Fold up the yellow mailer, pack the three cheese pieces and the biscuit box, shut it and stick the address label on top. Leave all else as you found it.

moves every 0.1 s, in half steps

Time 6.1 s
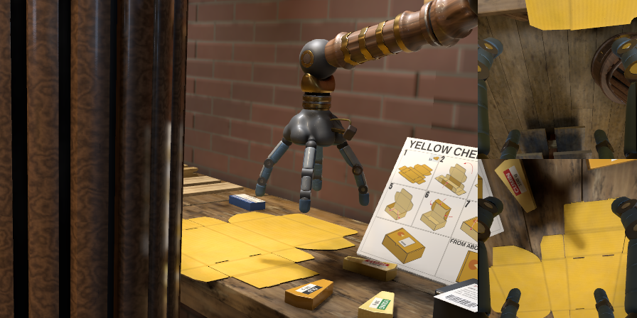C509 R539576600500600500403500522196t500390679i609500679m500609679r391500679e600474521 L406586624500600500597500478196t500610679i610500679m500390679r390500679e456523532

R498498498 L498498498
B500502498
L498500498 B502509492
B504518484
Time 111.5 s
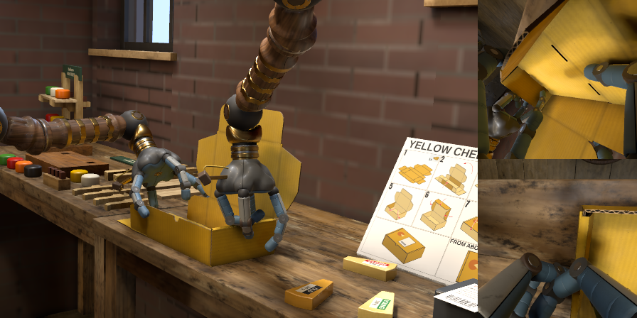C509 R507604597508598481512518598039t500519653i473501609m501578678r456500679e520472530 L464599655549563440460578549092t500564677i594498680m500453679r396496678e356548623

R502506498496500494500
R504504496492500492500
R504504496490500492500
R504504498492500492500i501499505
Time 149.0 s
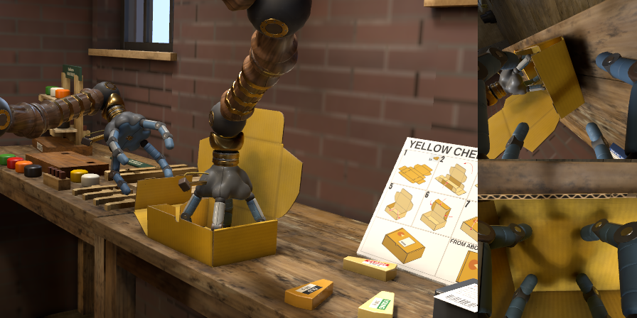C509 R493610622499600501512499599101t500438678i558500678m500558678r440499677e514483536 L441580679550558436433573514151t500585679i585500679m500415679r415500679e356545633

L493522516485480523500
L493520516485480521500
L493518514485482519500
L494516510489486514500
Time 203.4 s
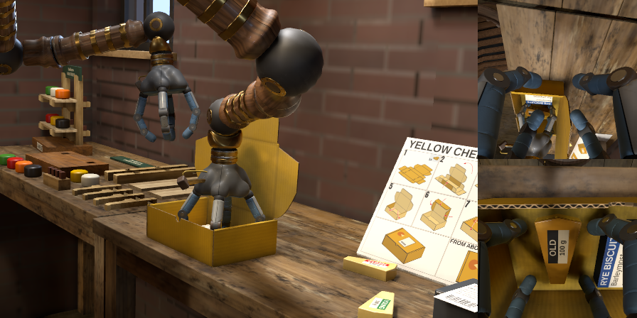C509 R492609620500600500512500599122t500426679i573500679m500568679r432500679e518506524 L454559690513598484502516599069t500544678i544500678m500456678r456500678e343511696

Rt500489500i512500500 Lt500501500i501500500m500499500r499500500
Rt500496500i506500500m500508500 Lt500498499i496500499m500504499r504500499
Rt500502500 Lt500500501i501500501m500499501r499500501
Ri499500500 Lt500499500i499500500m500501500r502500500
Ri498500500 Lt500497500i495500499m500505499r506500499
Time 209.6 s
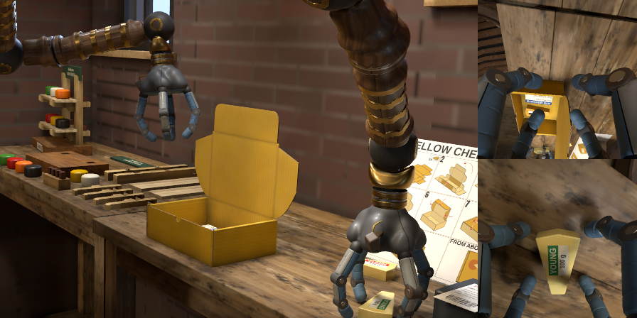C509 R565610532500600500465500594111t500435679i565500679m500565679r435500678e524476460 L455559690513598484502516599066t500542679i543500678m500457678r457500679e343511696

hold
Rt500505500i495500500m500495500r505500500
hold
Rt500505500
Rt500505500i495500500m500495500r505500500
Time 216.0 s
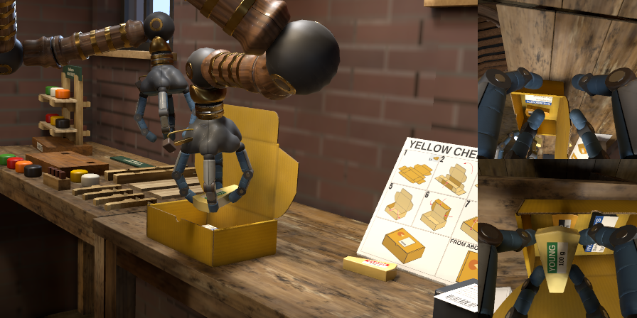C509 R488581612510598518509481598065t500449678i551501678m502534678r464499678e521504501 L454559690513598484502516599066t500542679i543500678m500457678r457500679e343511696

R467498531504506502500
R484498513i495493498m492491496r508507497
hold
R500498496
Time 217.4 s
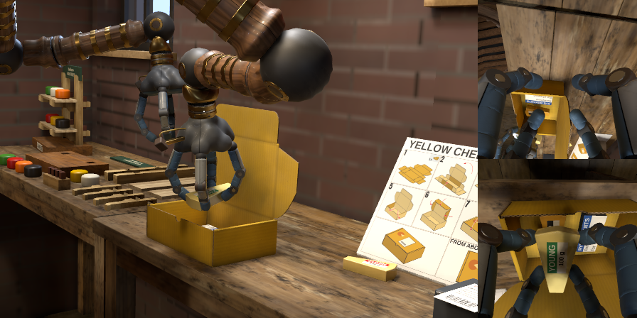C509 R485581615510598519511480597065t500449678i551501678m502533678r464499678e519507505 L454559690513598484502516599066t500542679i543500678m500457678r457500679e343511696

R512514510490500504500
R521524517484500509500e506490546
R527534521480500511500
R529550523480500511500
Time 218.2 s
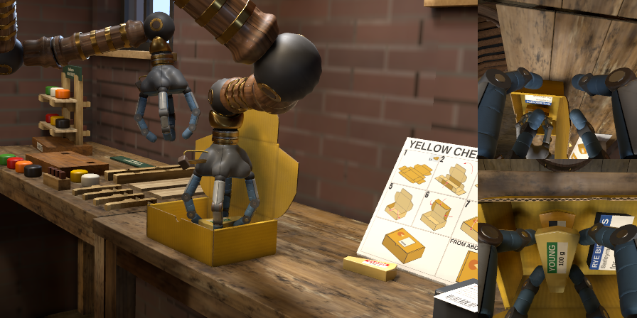C509 R492600621499600499512501599065t500449678i551501678m502533678r464499678e517509521 L455559690513598484502516599066t500542679i543500678m500457678r457500679e343511696

R500524496
R500512498
hold
R500498498
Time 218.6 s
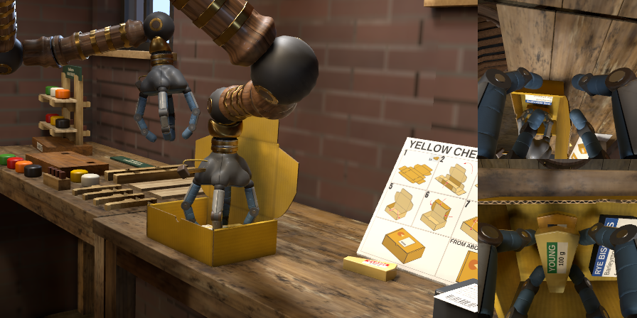C509 R492603621500600500512500599065t500449678i551501678m502533678r464499678e516510521 L454559690513598484502516599066t500542679i543500678m500457678r457500679e343511696

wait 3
Rt500503499i498497500m496496498r504504499
Rt500501500i499500500m500499500r501500500
Rt500499500i501500500m500501500r499500500
Rt500498500i502499500m500502500r498500500
Rt500497500i502499500m499502500r497501500
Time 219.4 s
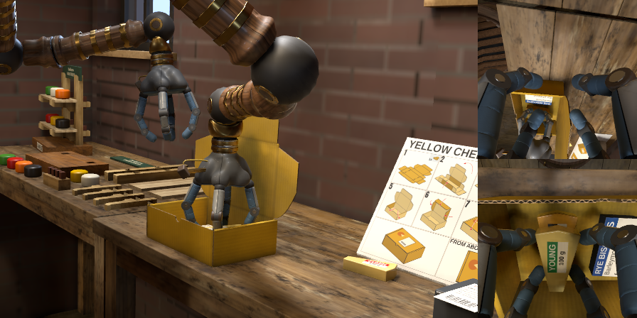C509 R492603621500600500512500599068t500448678i552502678m503535678r463498678e516510521 L454559690513598484502516599066t500542679i543500678m500457678r457500679e343511696

Rt500497500i503499500m499503500r497501500
Rt500491500i510499500m499513500r486501500
Rt500486501i515499501m498524501r477501501
Rt500486501i515499501m498527501r476501501
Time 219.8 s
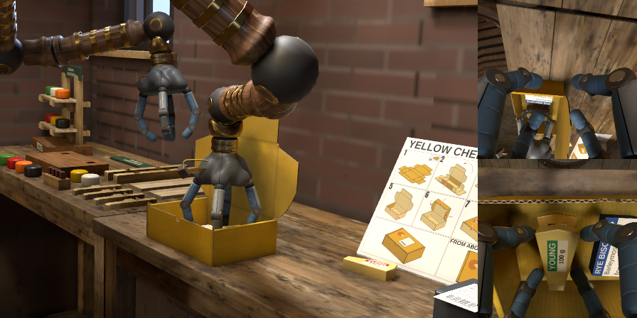C509 R492603621500600500512500599088t500439678i560500678m502546678r451499678e516509521 L454559690513598484502516599066t500542679i543500678m500457678r457500679e343511696

Rt500493500i508500500
Rt500499500i502500500
Rt500503500i498500500
hold
Ri498500500
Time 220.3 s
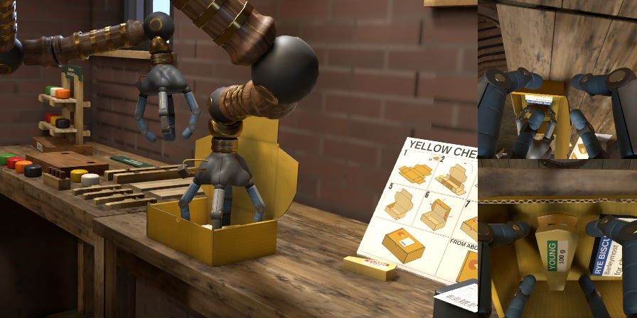C509 R492603621500600500512500599112t500434679i567500679m500565679r435499679e516509521 L454559690513598484502516599066t500542679i543500678m500457678r457500679e343511696

R498496498
R498492496500500498500
R496482494502500496500
R494466492506500494500
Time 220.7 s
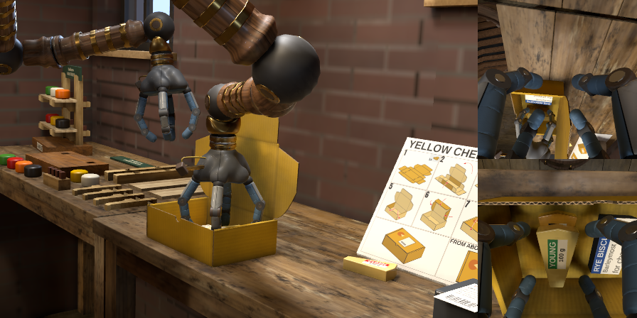C509 R492601620502600501512499599111t500434679i566500679m500565679r435499679e516509521 L454559690513598484502516599066t500542679i543500678m500457678r457500679e343511696

R485444487512500492500
R473422475520500489500e516486451
R476418455522506489500
R496426432520516493500
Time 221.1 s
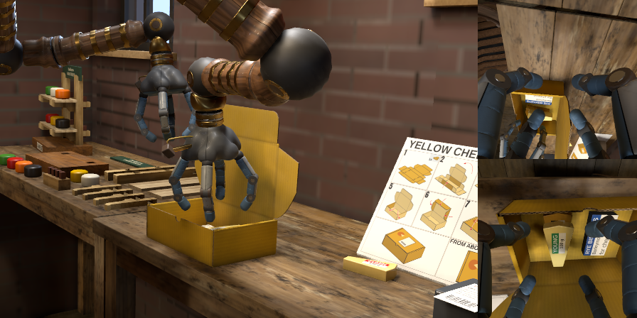C509 R488585614510598515514484598111t500434679i566500679m500565679r435499679e519507509 L454559690514598484502516599066t500542679i543500678m500457678r457500679e343511696

R523446417516526497500
R547468410510534498500e490494386
R563484414506536500500e484492397
R573492419504538502500e481492405
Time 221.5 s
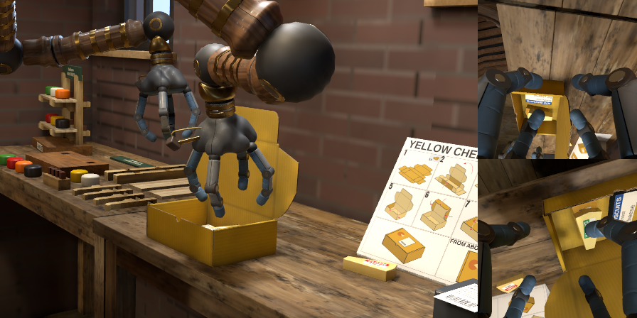C509 R499578596515597520538476589111t500434679i566500679m500565679r435499679e517506484 L455559690514598484502516599066t500542679i543500678m500457678r457500679e343511696

R581494425502538502500
R585496429500538502500
R590498439500538502500
R594502451500538502500
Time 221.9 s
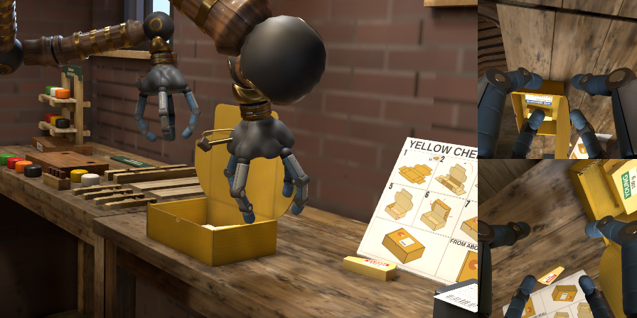C509 R519577582519597516562476574111t500434679i566500679m500565679r435499679e511505467 L454559690514598484502516599066t500542679i543500678m500457678r457500679e343511696

R599504464500538504500e493498484
R603506478500536506500
R604506492498536508500
R602508504498536508500
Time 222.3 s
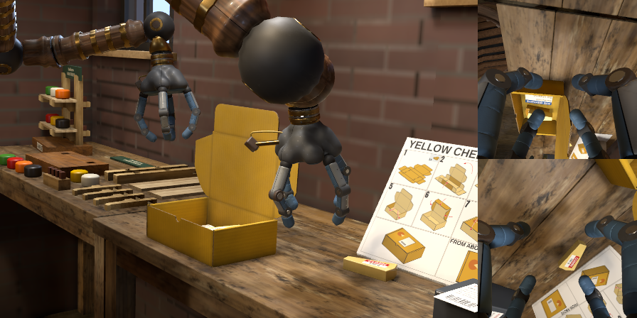C509 R541579578516598510582481554111t500434679i566500679m500565679r435499679e511505467 L455559690513598484502516599066t500542679i543500678m500457678r457500679e343511696

R599508518498536510500e526500559
R593508533498536510500e533494575
R586508543498534510500e535492587
R578510547498532510500e533490593
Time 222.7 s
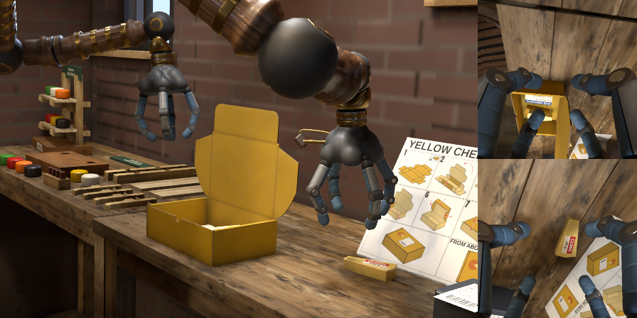C509 R561582585509600505595490530111t500434679i566500679m500565679r435499679e517504482 L455559690513598484502516599066t500542679i543500678m500457678r457500679e343511696

R564506542498526508500
R545504530498518506500
R525502517500510502500
R508498506
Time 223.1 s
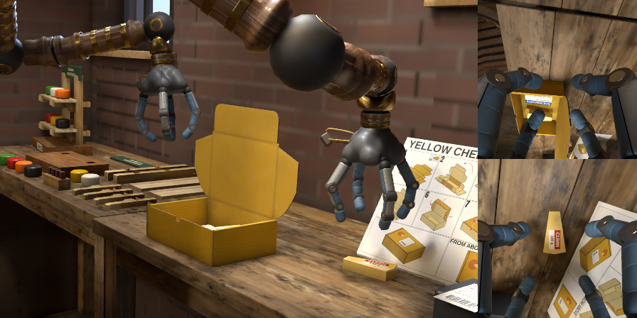C509 R570583591504600503598496519111t500434679i566500679m500565679r435499679e521502495 L455559690513598484502516599066t500542679i543500678m500457678r457500679e343511696

hold
R498498498500500498500
hold
hold
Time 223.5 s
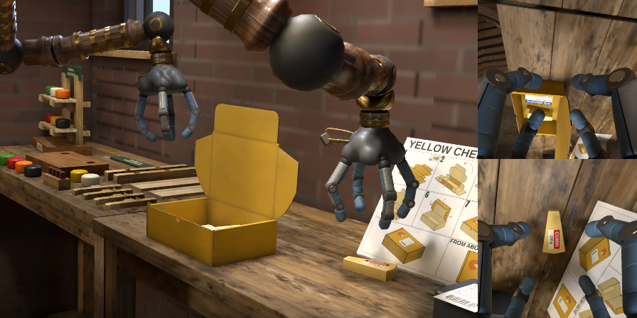C509 R570583591505600503598495519111t500434679i566500679m500565679r435499679e521502495 L454559690513598484502516599066t500542679i543500678m500457678r457500679e343511696

hold
R500516496
R500536496498500502500
R500564496498500506500e495514530
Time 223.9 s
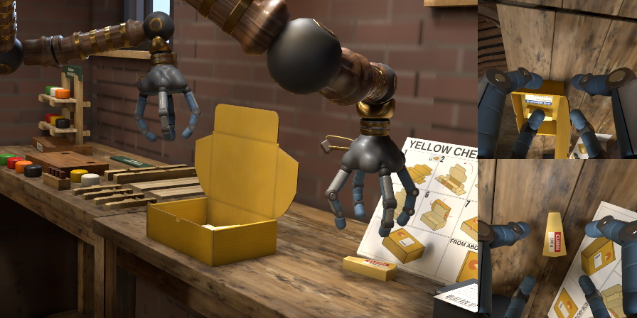C509 R570588591503600502598496519111t500434679i566500679m500565679r435499679e521504497 L454559690514598484502516599066t500542679i543500678m500457678r457500679e343511696

R502584496498502506500e491518538
R502586496498502504500e489520538
R500574498498500502500
R498558496
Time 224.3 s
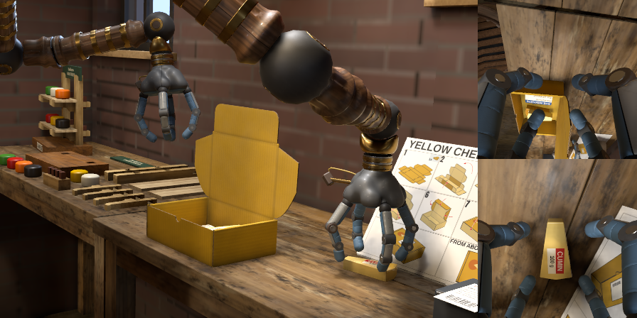C509 R571606591499600500598501518111t500434679i566500679m500565679r435499679e518508504 L455559690513598484502516599066t500542679i543500678m500457678r457500679e343511696

R498540496
R498520496
R498504498
hold
hold
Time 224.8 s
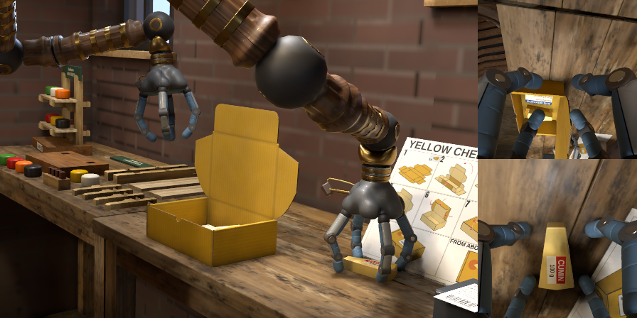C509 R570610591500600500598500518111t500434679i566500679m500565679r435499679e517510506 L454559690513598484502516599066t500542679i543500678m500457678r457500679e343511696

Rt500503500i497500500m500497500r503501500
Rt500505500i495500500m500495500r505501500
Rt500505500m500495500
Rt500505500i495500500m500495500r505500500
Rt500505500i495500500m500494500r505500500
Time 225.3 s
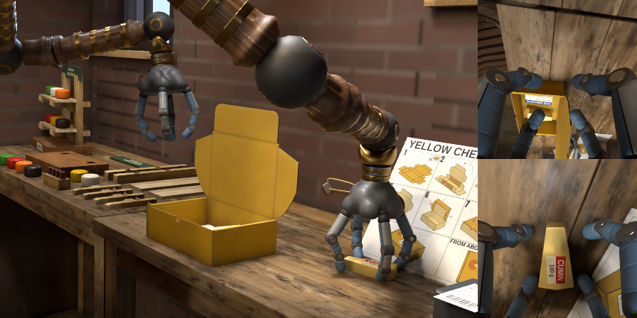C509 R571610591500600500598500518102t500440679i562500679m500561679r439500679e517510506 L454559690513598484502516599066t500542679i543500678m500457678r457500679e343511696

Rt500505500i495500500m500494500r505500500
Rt500506500i495500500m500494500r505500500
Rt500506500i495500500m500494500r505500500
Rt500506500i495500500m500494500r505500500
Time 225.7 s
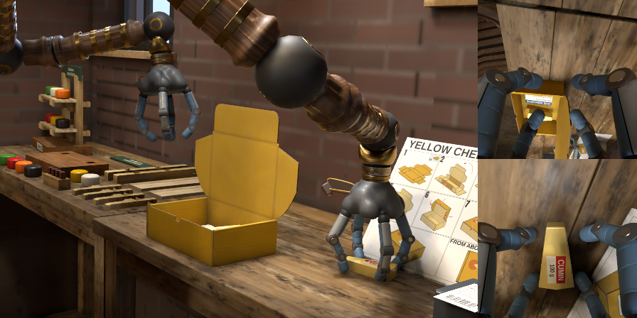C509 R571610591500600500598500518090t500445679i557500679m500555679r444500679e517510506 L454559690513598484502516599066t500542679i543500678m500457678r457500679e343511696

Rt500506500i495500500m500494500r505500500
Rt500506500i495500500m500494500r506500500
Rt500506500i495500500m500499500r501500500
Rt500506500i495500500
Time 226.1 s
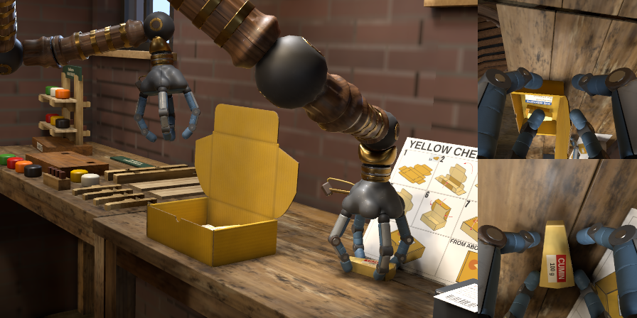C509 R571610591500600500598500518076t500454679i550500679m501549680r449499679e517510505 L454559690513598484502516599066t500542679i543500678m500457678r457500679e343511696

Rt500506500i495500500m499501499r499501499
Rt500506500i495500500
Rt500506500i495500500
Rt500506500i495500500
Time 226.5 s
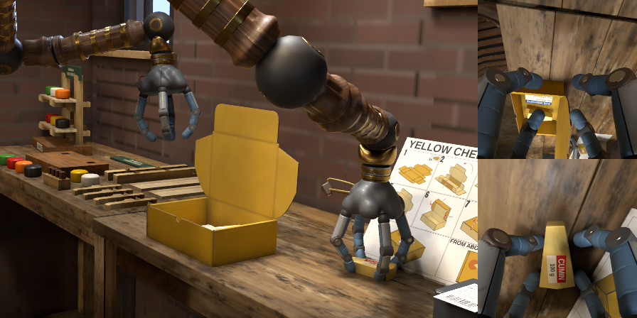C509 R571610591500600500598500518071t500461679i545500679m501551679r447500679e517510506 L455559690513598484502516599066t500542679i543500678m500457678r457500679e343511696

Rt500506500i495500500
Rt500506499i495500500
Rt500506499i495500500
Rt500506500i495500500
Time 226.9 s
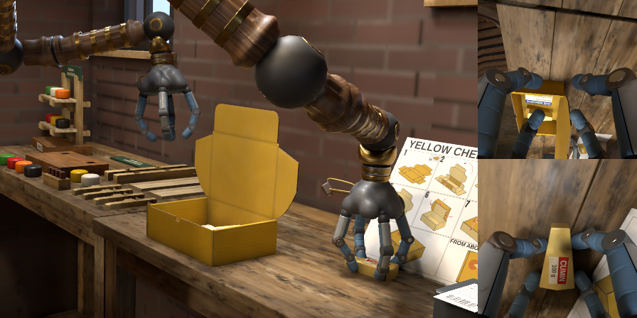C509 R570610591500600500598500518064t500467679i539500679m501551679r447500679e517510505 L454559690513598484502516599066t500542679i543500678m500457678r457500679e343511696

Rt500501499i498499499m499497499r502500500
Rt500503498i494499497m500492498r506500499
Rt500506496i490498495m500488497r511500497
Rt500508496i489498495m500488497r511500497
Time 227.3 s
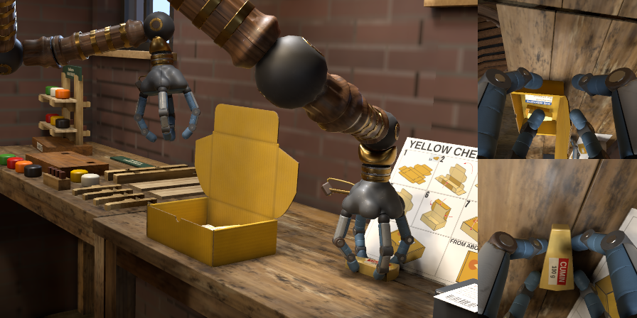C509 R571610591500600500598500518059t500469678i537501678m501547678r450499678e517510506 L455559690513598484502516599066t500542679i543500678m500457678r457500679e343511696

Rt500507497i490498496m499491498r509501498
Rm498493498r506502498
Ri490496497r505503499
hold
hold
Ri490495496
hold
Ri490494496m497493498r505504498
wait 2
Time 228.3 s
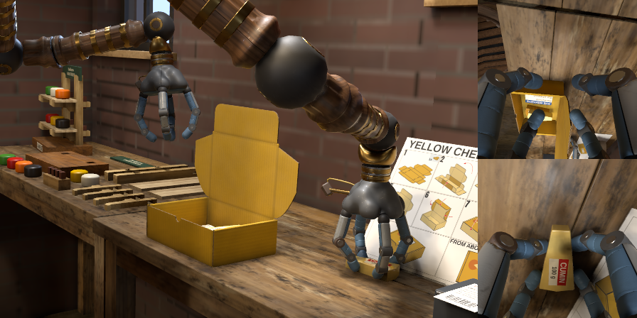C509 R571610591500600500598500518057t500470678i537502678m502546678r453499677e517510506 L455559690513598484502516599066t500542679i543500678m500457678r457500679e343511696

R498482498
R498462498i490493496r505504499
R500436496e518476487
R498416496e521470479
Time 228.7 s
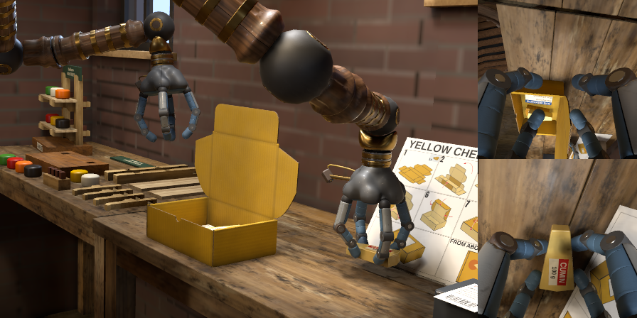C509 R571600591501600500598499518057t500469678i537501678m502546678r453499677e518507503 L455559690513598484502516599066t500542679i543500678m500457678r457500679e343511696

R488404492502496498500e517474467
R472406487502492494500e508480454
R445426476504482490500e494494432
R419452465506474488500e477510417
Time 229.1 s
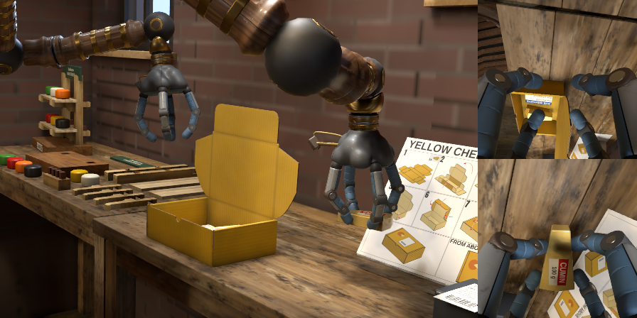C509 R562583588507600503596492527057t500469678i537501678m502546678r453499677e520504490 L455559690513598484502516599066t500542679i543500678m500457678r457500679e343511696

R403476464507468486500e467516417
R399486472505468486500e467514427
R393488484506468488500i491492496m496493498r505505498e472512445
R392488498504468490500e479508463
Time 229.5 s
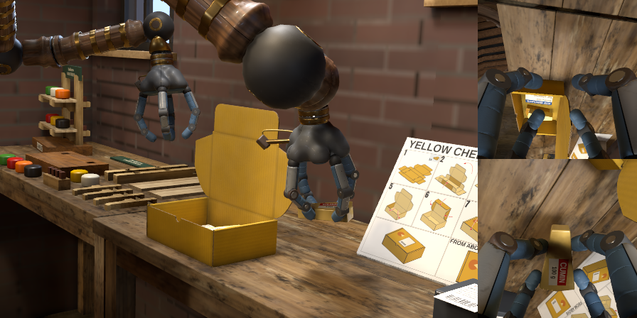C509 R541579583517598511585480549057t500469678i537501678m502546678r453499677e512507473 L454559690514598484502516599066t500542679i543500678m500457678r457500679e343511696

R392490510502468492500e489504484
R393492522502468494500e498504502
R397498532500468498500e505506522
R401502540498468500500e511506540
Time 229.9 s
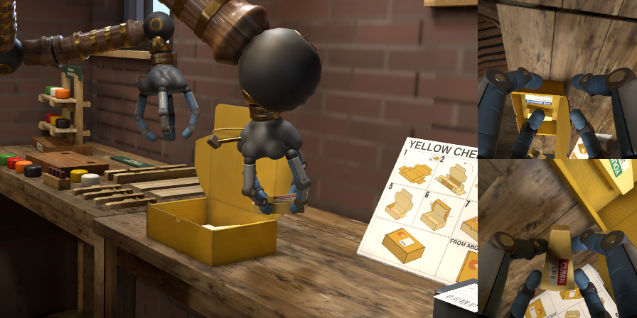C509 R518578589518597516570476567057t500469678i537501678m502546678r453499677e511508472 L454559690513598484502516599066t500542679i543500678m500457678r457500679e343511696

R406508547498468500500e516506553
R408512553496466502500
R410512557496466502500
R414510561496468502500
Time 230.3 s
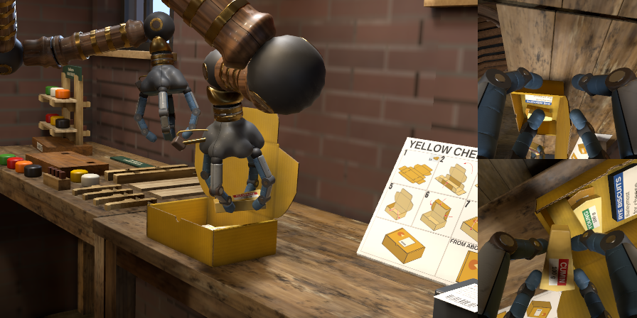C509 R498581601513598517551479584057t500469678i537501678m502546678r453499677e514510486 L455559690513598484502516599066t500542679i543500678m500457678r457500679e343511696

R418508567498468502500
R423504571498468500500e510502596
R427500575498468500500e508498602
R433496579500470500500e502496602
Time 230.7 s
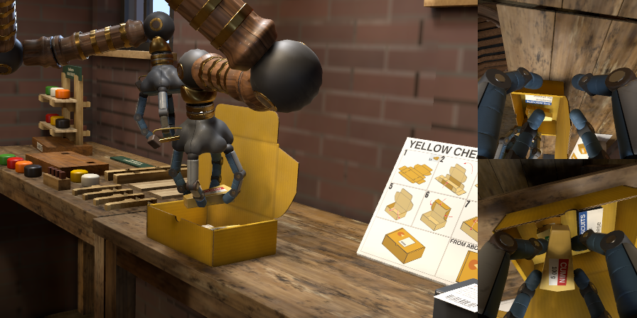C509 R482582618509598517529481594057t500469678i537501678m502546678r453499677e516511507 L454559690513598484502516599066t500542679i543500678m500457678r457500679e343511696

R439494576500472500500e498496596
R447494570500474500500e495494586
R460494552502482500500t501506497m494493498r505505499e494494564
R473494533502488500500
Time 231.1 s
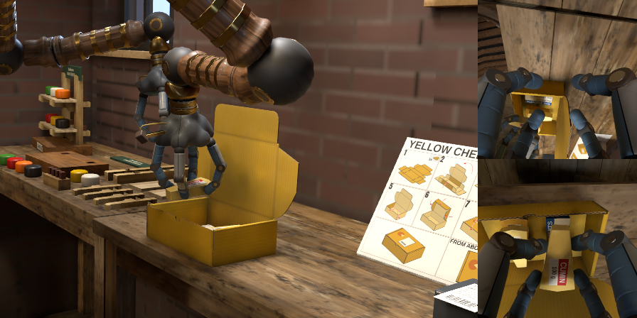C509 R471581632506598517513482597057t500469678i537501678m502546678r453499677e515510526 L454559690513598484502516599066t500542679i543500678m500457678r457500679e343511696

R488496512
R498496502502498500500
hold
R500498496
